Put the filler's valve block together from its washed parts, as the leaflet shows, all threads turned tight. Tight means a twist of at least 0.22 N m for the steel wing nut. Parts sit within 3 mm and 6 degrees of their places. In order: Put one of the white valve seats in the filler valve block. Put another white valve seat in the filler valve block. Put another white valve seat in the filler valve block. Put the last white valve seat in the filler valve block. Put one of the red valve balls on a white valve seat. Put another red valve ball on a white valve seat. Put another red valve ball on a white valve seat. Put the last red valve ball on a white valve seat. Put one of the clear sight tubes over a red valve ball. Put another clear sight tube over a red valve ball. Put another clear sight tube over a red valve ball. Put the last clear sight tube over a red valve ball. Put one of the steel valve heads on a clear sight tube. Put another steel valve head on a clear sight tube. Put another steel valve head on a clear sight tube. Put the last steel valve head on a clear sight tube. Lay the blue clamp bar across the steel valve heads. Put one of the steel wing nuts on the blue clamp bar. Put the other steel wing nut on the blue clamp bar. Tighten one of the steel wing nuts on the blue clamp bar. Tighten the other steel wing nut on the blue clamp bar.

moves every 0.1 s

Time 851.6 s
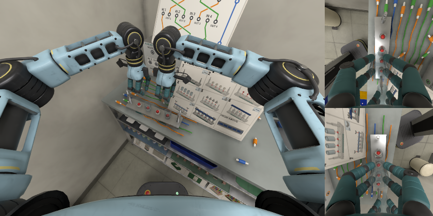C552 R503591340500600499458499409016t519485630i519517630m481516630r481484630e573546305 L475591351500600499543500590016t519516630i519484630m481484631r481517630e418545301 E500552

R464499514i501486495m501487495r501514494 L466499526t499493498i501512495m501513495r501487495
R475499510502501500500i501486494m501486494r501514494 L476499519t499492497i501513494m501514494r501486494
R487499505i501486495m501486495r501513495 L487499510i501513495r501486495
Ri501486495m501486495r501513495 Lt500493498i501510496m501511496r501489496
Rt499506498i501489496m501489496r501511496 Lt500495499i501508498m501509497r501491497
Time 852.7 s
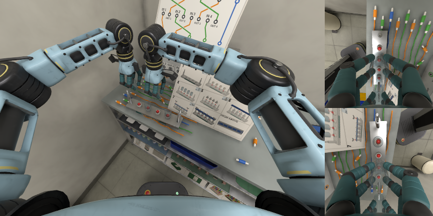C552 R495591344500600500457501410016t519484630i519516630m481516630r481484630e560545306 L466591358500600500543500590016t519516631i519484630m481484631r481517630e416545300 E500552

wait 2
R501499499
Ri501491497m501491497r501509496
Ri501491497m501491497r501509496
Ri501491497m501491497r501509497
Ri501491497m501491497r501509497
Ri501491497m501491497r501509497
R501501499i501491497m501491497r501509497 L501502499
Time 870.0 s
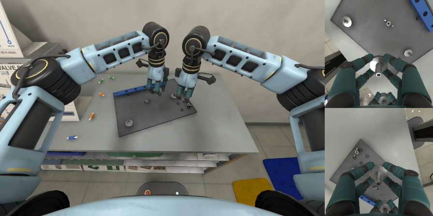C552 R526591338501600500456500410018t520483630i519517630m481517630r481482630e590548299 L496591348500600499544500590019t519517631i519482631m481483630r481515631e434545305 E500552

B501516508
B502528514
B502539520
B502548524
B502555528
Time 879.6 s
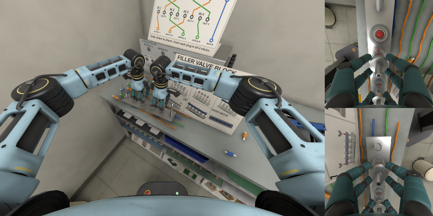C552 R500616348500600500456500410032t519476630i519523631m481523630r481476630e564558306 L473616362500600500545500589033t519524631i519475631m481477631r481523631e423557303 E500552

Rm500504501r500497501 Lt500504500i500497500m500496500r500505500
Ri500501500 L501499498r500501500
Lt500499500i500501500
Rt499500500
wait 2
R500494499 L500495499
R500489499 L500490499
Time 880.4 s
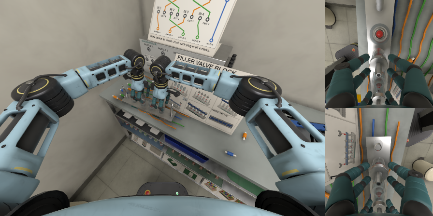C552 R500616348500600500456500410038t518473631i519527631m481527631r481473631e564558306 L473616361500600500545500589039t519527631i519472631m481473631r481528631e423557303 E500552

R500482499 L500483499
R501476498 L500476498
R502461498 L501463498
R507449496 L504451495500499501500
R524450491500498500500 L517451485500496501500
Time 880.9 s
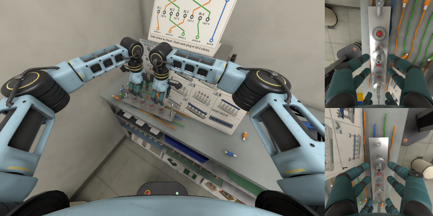C552 R501602347500600500456500410038t518473631i519527631m481527631r481473631e566551306 L473603361500600500545500589038t519527631i519472631m481473631r481528631e423551303 E500552

R543462485500496500500 L531460473500494500500
R559478481500493500500 L544476463500490500500
R566489479500491500500 L550487458500488500500
R569495478499489499500 L552495455499486500500
R567497478499489499500 L551497455499486500500
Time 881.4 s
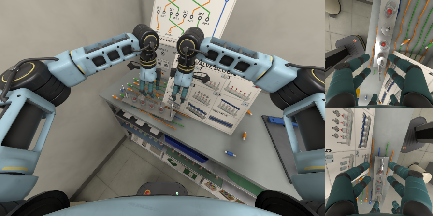C552 R525592340499600502466501406038t518473631i519527631m481527631r481473631e589548299 L491592346500600501531499595038t519527631i519472631m481473631r481528631e427546304 E500552

R563498479499489499500 L548498457499486500500
R558499481499489499500 L543498461499486500500
R546499484498491499500 L534499469499487499500
R533499488498492499500 L524499478499490499500
R518499493 L512499487
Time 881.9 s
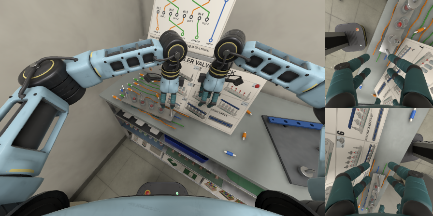C552 R548591333499600501481501402038t518473631i519527631m481527631r481473631e608550287 L509591331499600500510500599038t519527631i519472631m481473631r481528631e437546306 E500552

hold
L500500498500499500500
R499500499 L499500499
hold
hold
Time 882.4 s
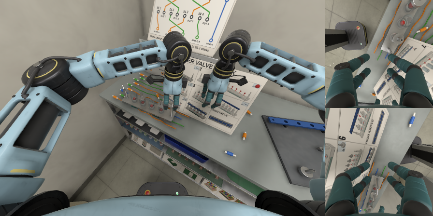C552 R551591332500600500482500402038t518473631i519527631m481527631r481473631e610550285 L510591330499600500508500600038t519527631i519472631m481473631r481528631e439545306 E500552

B499496498
B497489495
B495481491
B493474488
B491467484
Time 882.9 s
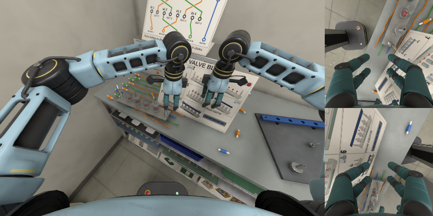C552 R551591332500600500482500402038t518473631i519527631m481527631r481473631e611550285 L511591329500600500508500600038t519527631i519472631m481473631r481528631e439545305 E500552

B489461481
B487455479
B485450476
B484446474
B483442472
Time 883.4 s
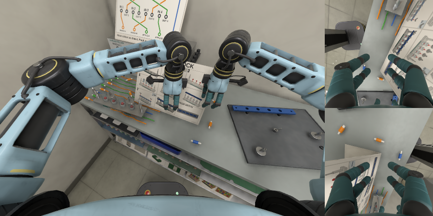C552 R551591332500600500482500402038t518473631i519527631m481527631r481473631e610550285 L510591329499600500508500600038t519527631i519472631m481473631r481528631e439545305 E500552

B482440471
B481438470
B481437470
B482438470
B482439470
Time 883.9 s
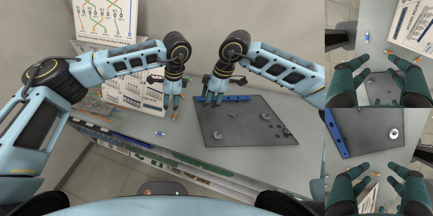C552 R551591332500600500482500402038t518473631i519527631m481527631r481473631e614550283 L510591329499600500508500600038t519527631i519472631m481473631r481528631e443545305 E500552

B483441471
B484444473
B485448475
B486453478
B488458480
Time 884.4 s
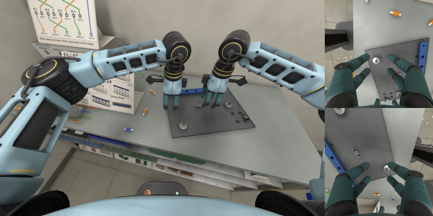C552 R550591332500600500482500402038t518473631i519527631m481527631r481473631e608550285 L510591330499600500508500600038t519527631i519472631m481473631r481528631e437546306 E500552

B490464483
B491471486
B493478489
B496485493
B499493497
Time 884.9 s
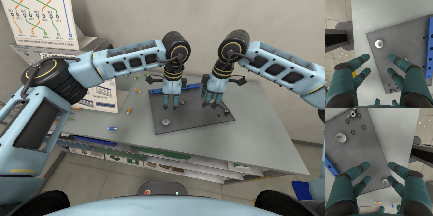C552 R550591332500600500482500402038t518473631i519527631m481527631r481473631e608550286 L510591330499600500508500600038t519527631i519472631m481473631r481528631e437546306 E500552

hold
hold
hold
hold
hold
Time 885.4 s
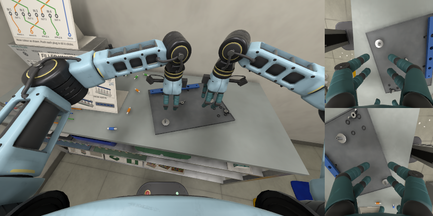C552 R551591332500600500482500402038t518473631i519527631m481527631r481473631e610550285 L510591330499600500508500600038t519527631i519472631m481473631r481528631e439545305 E500552

hold
hold
hold
hold
hold
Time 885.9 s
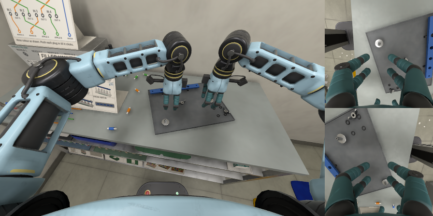C552 R551591332500600500482500402038t518473631i519527631m481527631r481473631e610550285 L510591330499600500508500600038t519527631i519472631m481473631r481528631e439545306 E500552

R507506510 L496514499
R515514522 L493530499500500499500
R525523537 L490546500
R531529546 L488553501
R535533552 L489548500500501500500
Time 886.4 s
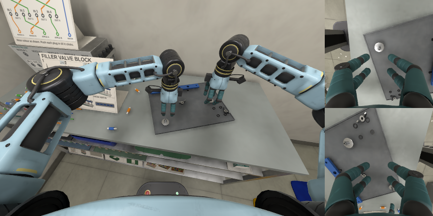C552 R559598344499600499482499402038t518473631i519527631m481527631r481473631e608552287 L508605330500600500508500600038t519527631i519472631m481473631r481528631e435552306 E500552

R537534553 L492536499
R536532551 L495520498
R534530547
R527524538
R519518527
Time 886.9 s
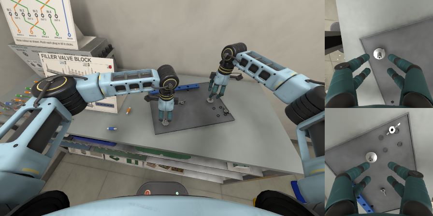C552 R574612366499600498482498402038t518473631i519527631m481527631r481473631e599557294 L505615330500600500509500600038t519527631i519472631m481473631r481528631e433557305 E500552

R511509515 L499499499
hold
hold
hold
hold
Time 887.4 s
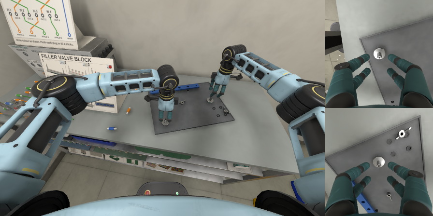C552 R577615370500600500482500402038t518473631i519527631m481527631r481473631e596558296 L506615330500600500509500600038t519527631i519472631m481473631r481528631e433557305 E500552

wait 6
R498499499 L498500499
hold
R498499499 L498499499
hold
hold
hold
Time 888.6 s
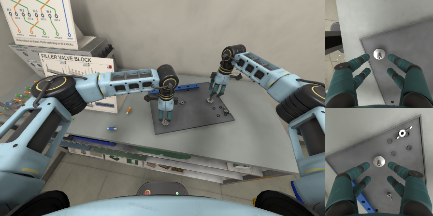C552 R577615371500600500482500402038t518473631i519527631m481527631r481473631e596558296 L505615330500600500509500600038t519527631i519472631m481473631r481528631e433557305 E500552

R499510498 L500511500
R498521498 L500522501
R499532498500499499500 L500532500
R499535498 L500535500
R499531498 L500532499501500499500
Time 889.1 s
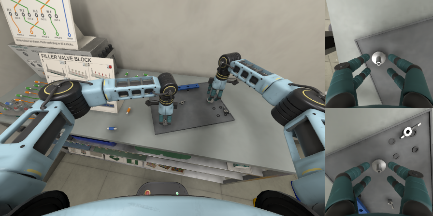C552 R577623371500600500483500401038t518473631i519527631m481527631r481473631e594562296 L506623330500600499509501600038t519527631i519472631m481473631r481528631e434561305 E500552

R499524498501500500500 L499525498
R499515498 L499515498
R499507499t500506500i500494500m500494500r500506500 L499508499t500494500i500507500m500506500r500493500
R499503499t500512500i500488500m500488500r500512500 Lt500488500i500513500m500512500r500487500
Rt500512500i500488500m500488500r500512500 L499502499t500488500i500513500m500512500r500487500
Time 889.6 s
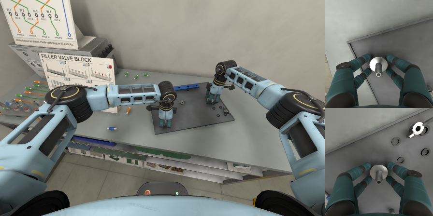C552 R577632371500600500483500401028t518478631i519522631m481522631r481478631e593565296 L506632330500600500509500600028t519522631i519478632m481477631r481522631e434565304 E500552

R499500498t500504500i500497500m500497500r500503500 Lt500497499i500503499m500503499r500497499
R499500498t500503498i500494497m500494497r500505497 Lt500498498i500506497m500505498r500495498
Rt500507496i500487494m500488494r500512494 Lt500494497i500512495m500510496r500490495
Rt500511495i500482492m500483492r500517492 Lt500492497i500513495m500511496r500488495
Rt500507497i500489496m500490496r500510496
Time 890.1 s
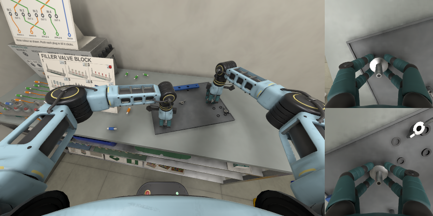C552 R577633370500600500483500401020t519482630i519518630m481517630r481483630e593565296 L506633330500600500509500600020t519518630i519482631m481482630r481518630e434565304 E500552

Rt500506498m500491497 L499499499i500511496
hold
Rr500510497
hold
R499496499 L499497499
R499484499 L499486499
R498468497 L499472499
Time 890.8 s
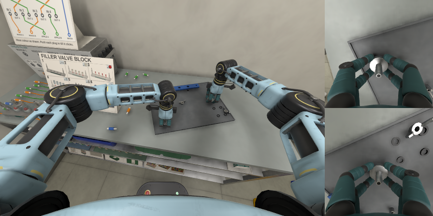C552 R577631370500600500483500401020t519482630i519518630m481517630r481483630e594564296 L506631330500600500509500600019t519517630i519482631m481482630r481518630e434564304 E500552

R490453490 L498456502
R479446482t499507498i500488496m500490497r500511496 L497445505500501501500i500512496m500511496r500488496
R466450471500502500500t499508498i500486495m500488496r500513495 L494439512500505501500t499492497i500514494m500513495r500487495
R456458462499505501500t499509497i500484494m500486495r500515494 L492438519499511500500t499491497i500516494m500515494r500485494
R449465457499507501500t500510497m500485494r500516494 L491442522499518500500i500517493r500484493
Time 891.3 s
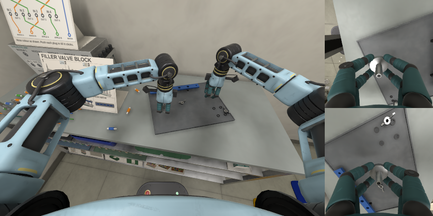C552 R564609360500600501479501402019t519482630i519517630m481517630r481483630e601557292 L504605336500600500517500598018t519517630i519482630m481483630r481517630e433553305 E500552

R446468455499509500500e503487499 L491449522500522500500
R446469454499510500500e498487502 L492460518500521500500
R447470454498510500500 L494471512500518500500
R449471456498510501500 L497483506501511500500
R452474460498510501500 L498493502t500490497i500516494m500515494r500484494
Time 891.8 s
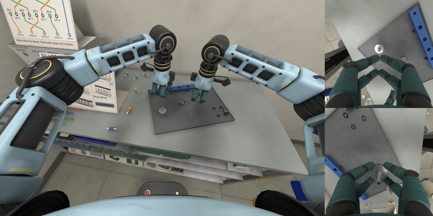C552 R541596340500600501464501407018t519483630i519518630m481517630r481483630e601552293 L502591343500600500543500590000t518510627i519496625m481493626r481506626e435546305 E500552

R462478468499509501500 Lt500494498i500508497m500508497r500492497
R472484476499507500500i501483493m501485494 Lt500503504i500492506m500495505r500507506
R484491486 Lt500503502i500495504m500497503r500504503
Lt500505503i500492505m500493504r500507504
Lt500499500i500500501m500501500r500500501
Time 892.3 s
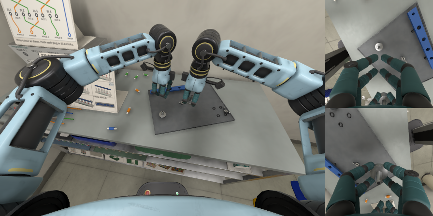C552 R532591333500600500457501410018t519483630i519517630m481517630r481483630e597549295 L501591343500600500543500590006t518513630i519490630m481489630r481511630e435546305 E500552

Lt500501501i500497502m500498502r500503502
Lt500498499i500502499m500503499r500498499
Lt500501501i500497501m500498501r500502501
hold
Lm500498501r500502501
Li500499500
Ri501483493m501485494r501516493 L499503499t500507500i500493500m500493500r500507500
Ri501483493m501485494r501516493 L499516498t500515500i500485500m500485500r500515500
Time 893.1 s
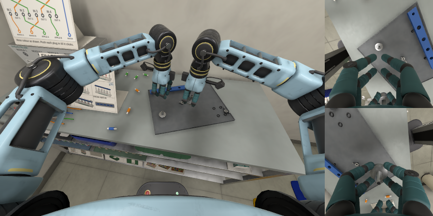C552 R532591333500600500457500410018t519483630i519517630m481517630r481483630e597549295 L501591343500600500543500590011t518514631i519487631m481487631r481513631e435546305 E500552

Ri501483493m501485494r501516494 L499531498
Rt499509496i501483493m501485494r501515494 L500547498
Ri501483493m501485494r501515494 L500553499500499500500
Ri502483493m502485494r502515494 L500548498
Rt499509497i502483493m502485494r502515494 L499535498
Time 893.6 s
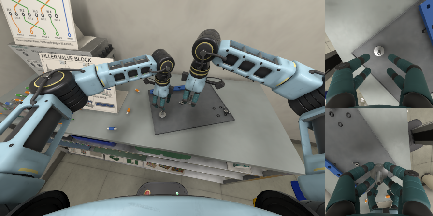C552 R532591333500600500457500410018t519483629i519517630m481517630r481483630e597549295 L502610343500600500542500591038t518527631i519473631m481473631r481527631e435554305 E500552

Ri502483493m502485494r502515494 L499519498
Ri502483493m502485494r502515494
Ri502483493m502485494r502515494
Ri502483493m502485494r502515494
Ri502483493m502485494r502515494
Ri502483493m502485494r502515494
Ri502483493m502485494r502515494
Ri502483493m502485494r502515494
Ri502483493m502485494r502515494
Ri502483493m502485494r502515494
Ri502483493m502485494r502515494
Ri502483493m502485494r502515494
Ri502483493m502485494r502515494
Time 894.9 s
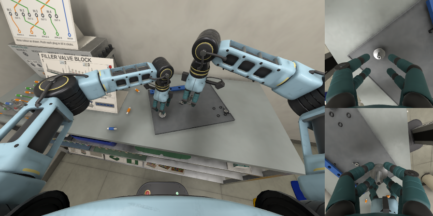C552 R532591333500600500457500410018t519483630i519517630m481517630r481483630e597549295 L501615343500600500542500591038t518528631i519473631m481473631r481527631e434557305 E500552

Ri502483493m502485494r502515494 L500502499
Ri502483493m502485494r502515494 L500511499
Ri502483493m502485494r502515494 L500522499
Ri502483493m502485494r502515494 L500532499
Ri502483493m502485494r502515494 L500535499
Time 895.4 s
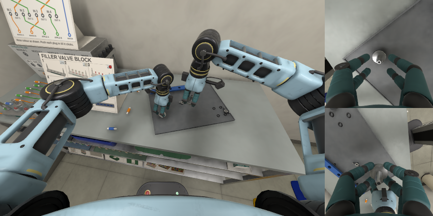C552 R532591333500600500457500410018t519483630i519517630m481517630r481483630e597549295 L502624343500600500542500591038t518528631i519473631m481473631r481527631e435560305 E500552

Ri502483493m502485494r502515494 L499531499
Ri502483493m502485494r502515494 L499523499
Ri502483493m502485494r502515494 L499514499
Ri502483493m502485494r502515494 L500507499t500492500i500507500m500507500r500493500
Ri502483493m502485494r502515494 L500503499t500487500i500512500m500512500r500488500
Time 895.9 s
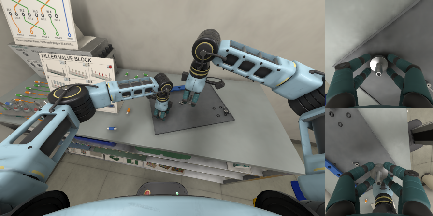C552 R532591333500600500457500410018t519483630i519517630m481517630r481483630e597549295 L502632343500600500542500591032t518524632i519476631m481476631r481524631e436564305 E500552

Ri502483493m502485494r502515494 Lt500487500i500512500m500512500r500488500
Ri502483493m502485494r502515494 L499501498t500498499i500502499m500502499r500498499
Ri502483493m503485494r503515494 Lt500497497i500506497m500505497r500496497
Ri503483493m503485494r503515494 Lt500493496i500512495m500511495r500490495
Ri503483493m503485494r503515494 Lt500491497r500488496
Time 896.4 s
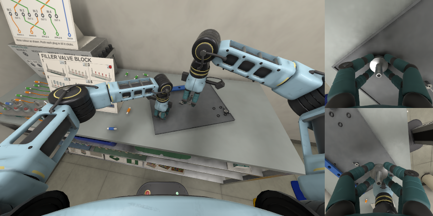C552 R532591333500600500457500410018t519483630i519517630m481517630r481483630e597549295 L502633343500600500542500591020t519518630i519482630m481482630r481518630e436565304 E500552

Ri503483493m503485494r503515494 Lr500490497
Ri503483493m503485494r503515494 Lt500493498
Ri503483493m503485494r503515494
Ri503483493m503485494r503515494
Ri503483493m503485494r503515494
Ri503483493m503485494r503515494 L500496499
R499499499501501500500i503483493m503485494r503515494 L499486499
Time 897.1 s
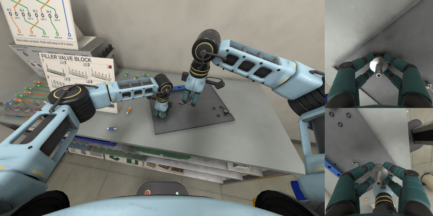C552 R532591333500600500457500410018t519483630i519517630m481517630r481483630e597549295 L502632343500600500542500591020t519518630i519482630m481482630r481517630e436565304 E500552

R498499498i503483493m503485494r503515494 L499472499
Ri503483493m503485494r503515494 L499457499
Ri503483493m503485494r503515494 L499447499t499493498i500512496m500511497r500490497
Ri503483493m503485494r503515494 L499439499499500500500t499491497i500514495m500512496r500488496
Ri503483493m503485494r503515494 L499438500t499490497i500516494m500514495r500486495
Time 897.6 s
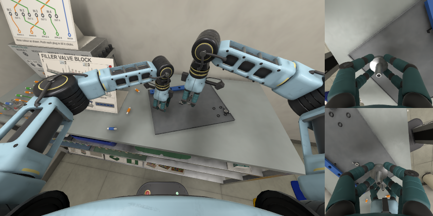C552 R531591333500600501457501410018t519483630i519517630m481517630r481483630e597549295 L502611343500600500542500591019t519517630i519482630m481483630r481517630e434556305 E500552

R500499499i503483493m503485494r503515494 L499441499t500489496i500516493m500515494r500485494
Ri503483493m503485494r503515494 L499447499500501500500
Ri503483493m503485494r503515494 L499458499
Ri503483493m503485494r503515494 L499470499
Ri503483493m503485494r503515494 L499484499
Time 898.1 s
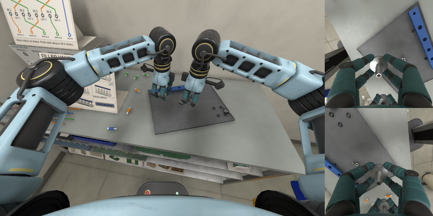C552 R532591333500600501457501410018t519483630i519517630m481517630r481483630e597549295 L501591343500600500543500590018t519517630i519482630m481483630r481517630e435547305 E500552

Ri503483493m503485494r503515494
Ri503483493m503485494r503515494
Ri503483493m503485494r503515494
Ri503483493m503485494r503515494
Ri503483493m503485494r503515494
Ri503483492m503485494r503515494
Ri503483492m503485494r503515494
Rt499509497i503483493m504486494r503515494
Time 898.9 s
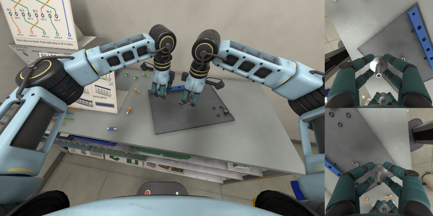C552 R532591333500600501457501410018t519483630i519517630m481517630r481483630e597549295 L501591343500600500543500590018t519517630i519482630m481483630r481517630e435546305 E500552

R500499498i503483493m504486494r504515494
Ri504483493m504486494r504515494
Ri504483493m504486494r504515494
Ri504483493m504486494r504515494
Ri504483493m504486494r504515494
Ri504483493m504486494r504515494 B501502501
Ri504483493m504486494r504515494 B502508503
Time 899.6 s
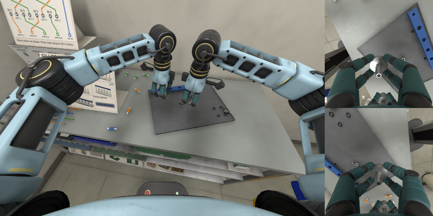C552 R531591333500600501457501410018t519483630i519517630m481517630r481483630e597549295 L501591343500600500543500590018t519517630i519482630m481483630r481517630e435546305 E500552

Ri504483493m504486494r504515494 Lt499490496i501516493m501515494r501486494 B504515506
Ri504483493m504486494r504515494 L496499499i501516493m501515494r501485494 B506523510
Ri504483493m504486494r504515494 Li501516493m501515494r501486494 B509531513
Ri504483493m504486494r504515494 Li501516494m501515494r501486495 B511538515
Ri504483493m504486495r504515494 Li501516494m501515494r501486495 B512544518
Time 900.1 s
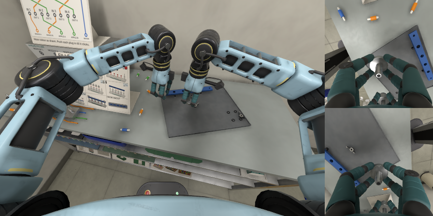C552 R531591333500600501457501410018t519483630i519517630m481517630r481483630e599549294 L501591343500600500543500590018t519517630i519482630m481483630r481517630e437546305 E500552

R499499499i504483493m504486495r504515494 Li501516494m501515494r501486495 B513550521
Ri504483493m504486494r504515494 Li501516493m501515494r501486494 B514555522
Ri504483493m504485494r504515494 Li501516493m501515494r501486494 B515559524
Ri504483493m504485494r504515494 Li501516493m501515494r501486494 B516562526
Ri504483493m504486494r504515494 Li502516494m502515494r502486495 B517565527
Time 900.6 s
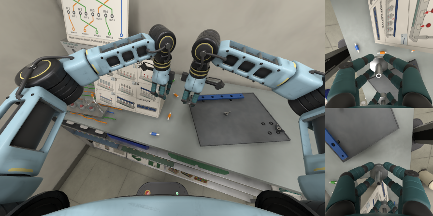C552 R531591333500600501457501410018t519483630i519517630m481517630r481483630e601549293 L501591343500600500543500590018t519517630i519482630m481483630r481517630e439546305 E500552

Ri504483493m504486494r504515494 Li502516494m502515494r502486495 B518567527
Ri504483493m504486494r504515494 Li502516494m502515494r502486495 B518568528
Ri504483493m504486494r504515494 Li502516494m502515494r502486494 B517568528
Ri504483493m504486494r504515494 Li502516494m502515494r502486494 B517567527
Ri504483493m504486495r504515494 Li502516494m502515494r502486494 B517565526
